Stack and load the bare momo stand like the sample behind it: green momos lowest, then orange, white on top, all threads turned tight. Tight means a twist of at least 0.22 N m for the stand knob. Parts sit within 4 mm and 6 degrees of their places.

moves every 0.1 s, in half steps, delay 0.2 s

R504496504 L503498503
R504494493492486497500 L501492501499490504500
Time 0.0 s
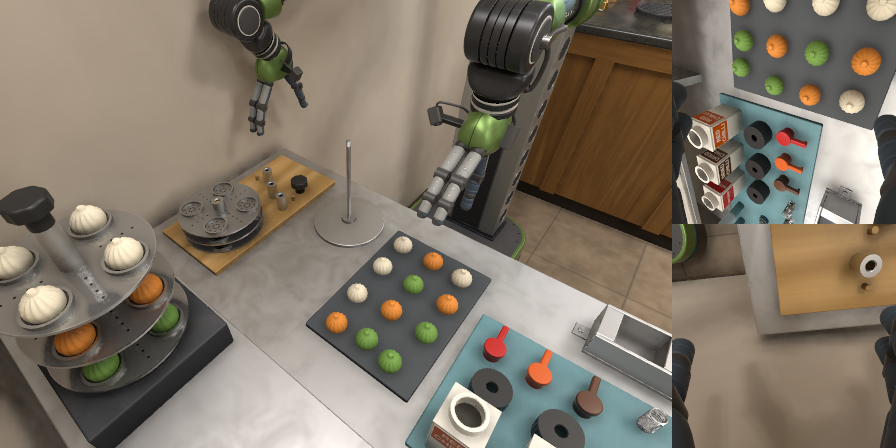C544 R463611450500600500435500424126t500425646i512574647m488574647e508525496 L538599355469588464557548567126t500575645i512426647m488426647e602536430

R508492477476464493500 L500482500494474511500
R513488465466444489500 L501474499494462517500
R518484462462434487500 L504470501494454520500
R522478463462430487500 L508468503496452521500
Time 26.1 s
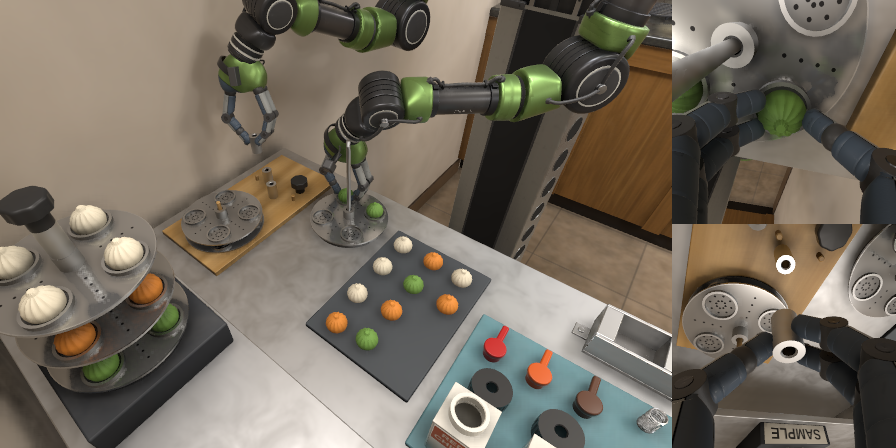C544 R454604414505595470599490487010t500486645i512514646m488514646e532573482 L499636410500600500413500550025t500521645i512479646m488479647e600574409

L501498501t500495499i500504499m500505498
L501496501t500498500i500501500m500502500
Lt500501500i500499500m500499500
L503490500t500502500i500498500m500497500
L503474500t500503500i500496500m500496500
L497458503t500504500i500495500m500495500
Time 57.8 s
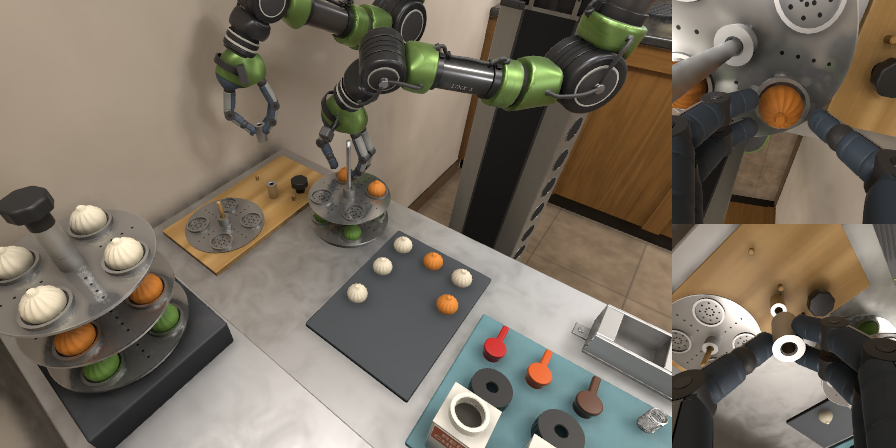C544 R456602421512599495595490531010t500486644i512514645m488513646e530573481 L499618410500600500414500551038t500528646i512473647m488473647e599574409

R602438443 L593480423500508500500
R603438442 L599498412500510500500t500501500
R603436442501500501500 L596510403500510500500
R603440442 L586520396499510499500
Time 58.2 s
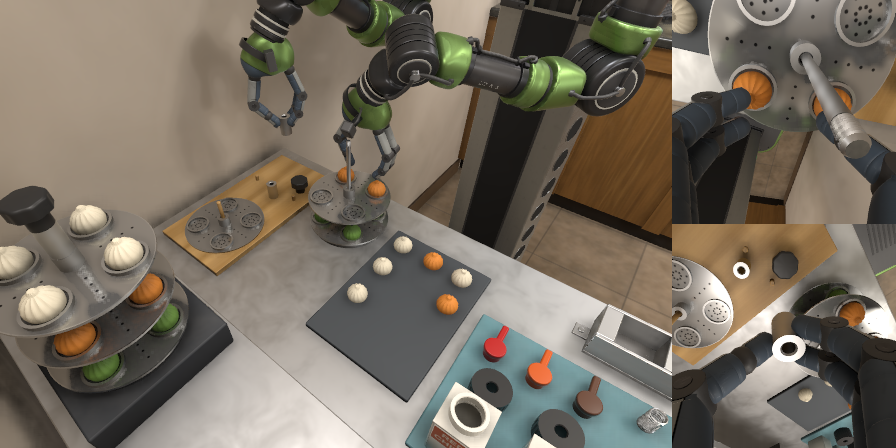C544 R472592412511599496595491531010t500486644i512514645m488513646e533573479 L510612399499600500416500554047t500532646i512469647m488468647e606575409

R606444442t500514494 L576526392499508499500
R600462444 L566530388499508499500
R587490452 L558532382499510499500
R565512466500500500500 L552534380499510499500
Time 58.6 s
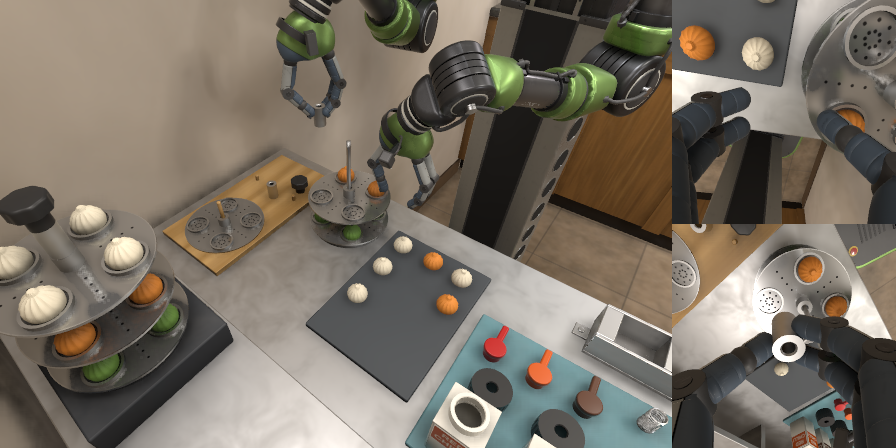C544 R489582401510599496595492530010t500486644i512514645m488513646e535572473 L524615381499600500419499558047t500532646i512469647m488468647e615576409

R538524481 L549536380499510499500
R518526493 L548538381500508500500
R506524500500500500500 L545538381500506500500
R501520501 L541538394499504499500
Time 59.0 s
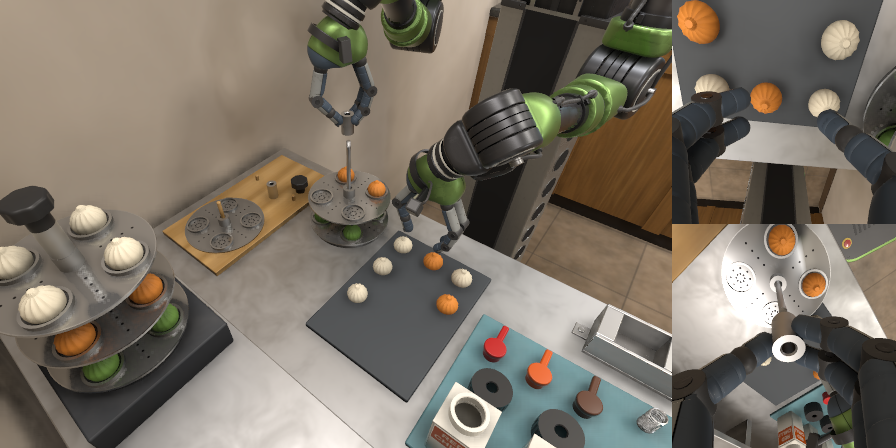C544 R499584395509599496595492530010t500486644i512514645m488513646e538572471 L533622360500600500422500563047t500533646i512469647m488468647e613576406

R501516501 L532536416
R501514501 L522526446
R503512503 L513514473
R501510504
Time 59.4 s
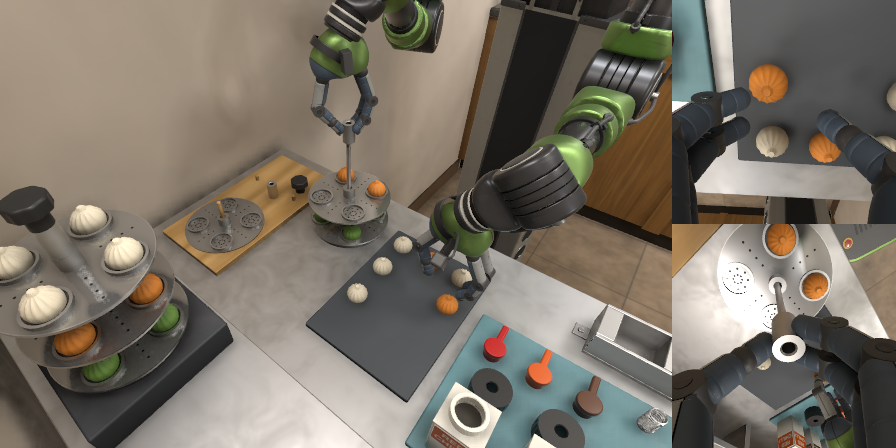C544 R500587395510599497595492530010t500486644i512514645m488513646e539573472 L539628343500600501424500565047t500533646i512469647m488468647e608575398

hold
hold
hold
hold
